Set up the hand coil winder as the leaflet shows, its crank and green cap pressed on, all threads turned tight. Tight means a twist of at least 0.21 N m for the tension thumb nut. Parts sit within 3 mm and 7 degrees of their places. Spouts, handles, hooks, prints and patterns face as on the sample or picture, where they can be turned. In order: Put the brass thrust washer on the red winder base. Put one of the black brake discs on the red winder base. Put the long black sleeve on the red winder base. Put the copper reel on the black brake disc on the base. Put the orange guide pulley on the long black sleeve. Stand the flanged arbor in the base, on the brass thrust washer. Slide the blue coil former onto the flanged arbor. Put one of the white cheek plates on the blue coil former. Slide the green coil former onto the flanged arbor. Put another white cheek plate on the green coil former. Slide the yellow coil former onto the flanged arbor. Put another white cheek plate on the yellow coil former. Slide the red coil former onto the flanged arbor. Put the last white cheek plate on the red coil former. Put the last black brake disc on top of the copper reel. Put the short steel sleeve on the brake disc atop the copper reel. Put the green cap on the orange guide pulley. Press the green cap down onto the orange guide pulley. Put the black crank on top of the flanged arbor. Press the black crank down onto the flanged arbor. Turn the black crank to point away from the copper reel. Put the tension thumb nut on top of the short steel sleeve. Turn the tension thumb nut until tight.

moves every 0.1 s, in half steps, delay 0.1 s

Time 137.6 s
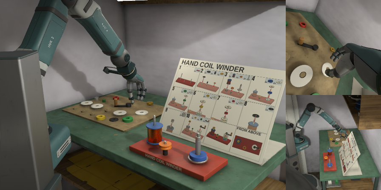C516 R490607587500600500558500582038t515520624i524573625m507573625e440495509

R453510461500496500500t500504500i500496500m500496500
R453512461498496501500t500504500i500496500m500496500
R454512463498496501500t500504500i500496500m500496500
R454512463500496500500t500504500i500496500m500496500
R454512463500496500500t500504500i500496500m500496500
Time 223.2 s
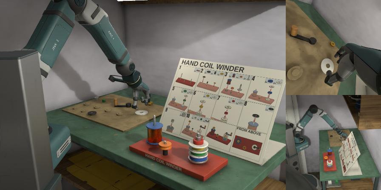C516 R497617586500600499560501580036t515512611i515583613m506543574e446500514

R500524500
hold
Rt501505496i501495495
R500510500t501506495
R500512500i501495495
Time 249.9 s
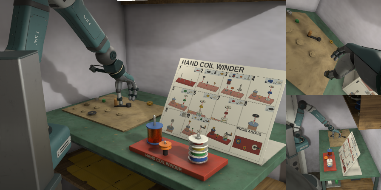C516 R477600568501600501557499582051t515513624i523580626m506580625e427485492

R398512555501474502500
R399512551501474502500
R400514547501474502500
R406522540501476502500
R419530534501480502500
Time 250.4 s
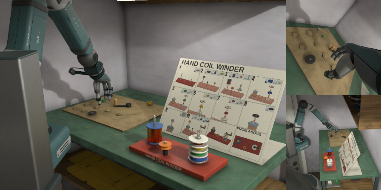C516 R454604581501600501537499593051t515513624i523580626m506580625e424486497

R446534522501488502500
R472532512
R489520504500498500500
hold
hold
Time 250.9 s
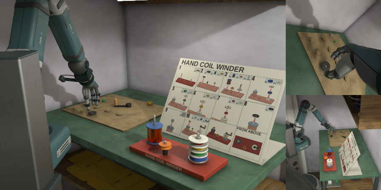C516 R442611586501600501527499596051t515513624i523580626m506580625e423489505

hold
R498516501
R498532501t500506500i500495500m500495500
R501534502
R500528500i500495500m500495500
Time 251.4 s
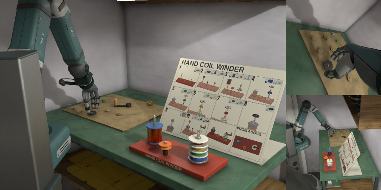C516 R442616586500600501527499596047t515516624i523578626m506577625e424490507

R499516498t500504500i500495500m500495500
R500506500502500499500t500504500i500495500m500495500
Ri500495500m500495500
Rt499500500i500494500m500495500
Rt500502500i500498500m500499500
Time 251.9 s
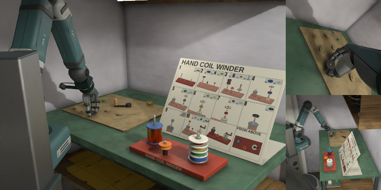C516 R442619586501600502527498596035t515520624i524571626m506570625e425492511

Rt500509499i500497499m500498499
Rt501515497i499495498m500496498
Rt501515497i499494498m500495498
Rt502515497i499492498m500493498
hold
R500496500
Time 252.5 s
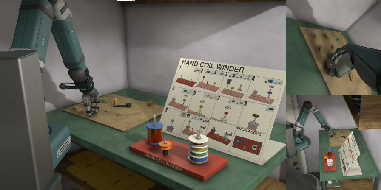C516 R442619586501600502527498596033t515522624i524570625m506570625e425492511

R500484500
R503472495500502500500
R516460480500506500500
R531452462500510500500
R547454444500516500500
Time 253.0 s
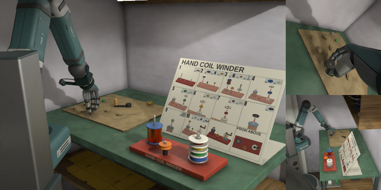C516 R443613584500600502529498596033t516522624i524570625m507569625e424489505

R557464430498520501500
R563470424498522501500
R566472421500524500500
R568474420499526498500
R568474420497526499500
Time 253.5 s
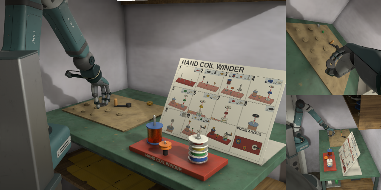C516 R458603566500600502546498589033t516522624i524570625m507569625e422484487

R569474422497526499500
R570474419499528498500
R570474419500530500500
R569474417498530501500
R569472417497530499500
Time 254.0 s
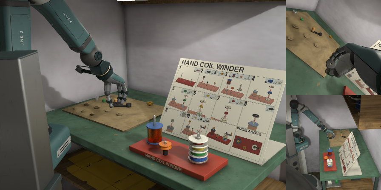C516 R475596545501600502568498574033t516522624i524570625m507569625e416482474

R569472417499530498500
R569474417499532498500
R571474417498532501500
R571474417497530499500
R569474416497528499500
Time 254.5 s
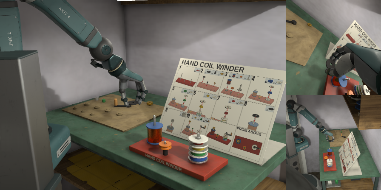C516 R492588524501600502586499551033t516522624i524570625m507569625e410482469

R564478419497528499500
R558484428499524498500
R545492445499518498500
R530498463498512501500
R514502478
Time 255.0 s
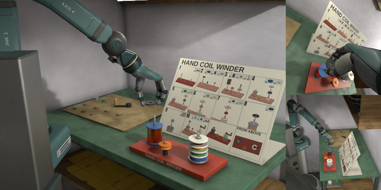C516 R507583506501600501595498530033t516522624i524570625m507569625e410482470

R505502490
R503500495499500498500
hold
hold
R500500500
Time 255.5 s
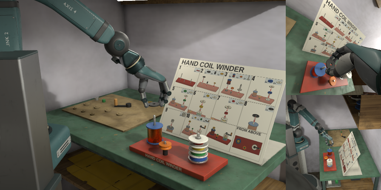C516 R509584503501600500596498528033t516522624i524570625m507569625e411482471

R500502500
R501518502
R501534502
R500538500
R500536500
R500526500
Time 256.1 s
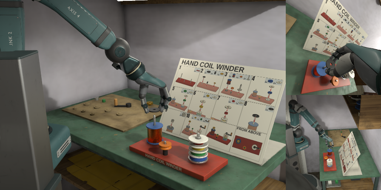C516 R509590503501600500596499528033t516522624i524570625m507569625e416482472

R500516500
R498508501
hold
R500500500
hold
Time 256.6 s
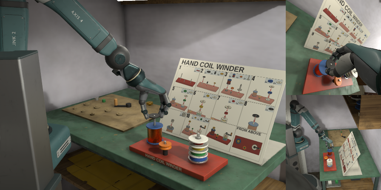C516 R509594504502600500596498528033t516522624i524570625m507569625e419482473

R500502500
R500516500
R500532500
R500536500
R500530500t500511498i499494499m500495499
R500518500t500504500i500498500m500498500
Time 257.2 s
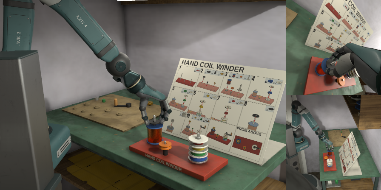C516 R509600504501600500596498528033t516522624i524570625m507569625e424482474

Rt500499500i500501500m500501500
Rt500497500i500503500m500503500
Rt500495500i500505500m500505500
Rt500492500i500508500m500509500
Rt500490501i500506500m500510500
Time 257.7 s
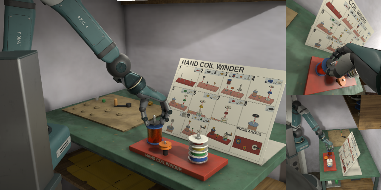C516 R509600504501600500596499528037t516521624i524574625m506572625e425483475

Rt500489501i500503500m500509500
Rt500489501m500502500
Rt500489501m500499500
Rm500497500
Rt500501500i499499500m500500501
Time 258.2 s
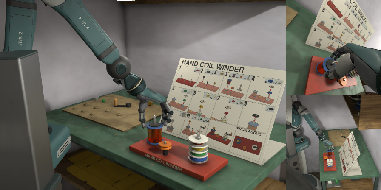C516 R509602504501600500596499528055t515510625i524579625m506580625e426483475

Rt500510500i499496500m500498500
Rt500512499
hold
R500498500t500507499
R500484500i500495499
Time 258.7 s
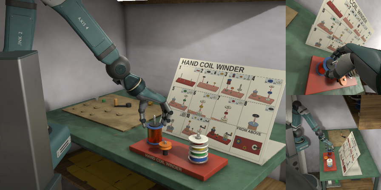C516 R509601504501600500596498528050t515514624i524579626m506580625e426483475

R502466499
R500448500t500505500i500499500m500497500
R497438503i500496500m500495500
R491446518500494500500
R483464537500488500500m500495500
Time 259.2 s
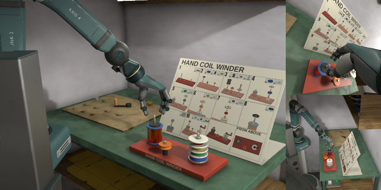C516 R508589504502600501596498529037t516522624i524573625m506575625e417482472

R471482563500480500500i500500501m500499500
R459496584501474502500t500506499i500498500m500498499
R454506594501470502500t500501500i500499500m500499500
R451512599500470500500t500506499i500496499m500496499
R450516601502470499500t500500501i500499500m500500501
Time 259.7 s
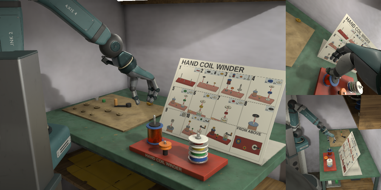C516 R499587523501600500587499549031t516525624i524570625m506571625e413482471

R448516602501470502500t499498501i500501500m500500501
R448516602501470502500
R448516602503472501500
R448516602503474501500t500499500
R447516600501474502500
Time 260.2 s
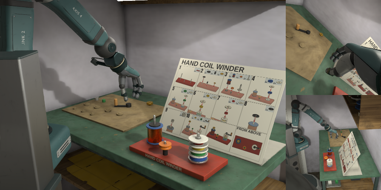C516 R486591549501600500570499571032t515523625i524571625m506571626e419482477

R445516601500474500500
R445514601502476499500
R445514601503478501500
R447516600501478502500
R447516598500478500500
